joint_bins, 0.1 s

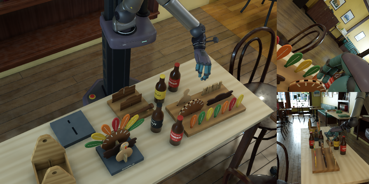R joints -14 36 37 105 80 -60 -70, 548 255 193, 33 -21 -92, 94 -2 34, 22, tips 15 28 125, 24 65 125, 6 65 125, -10 40 66, -22 39 60. Torso joints 622. Base. Camera 1608 -523 1401, -63 26 -73, 33 94 5

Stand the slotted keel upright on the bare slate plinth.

122 136 128 117 135 122 109 57 128 128 128 128 128 128 128 128 128 128 128 128 128 128 128 128 128 128 128
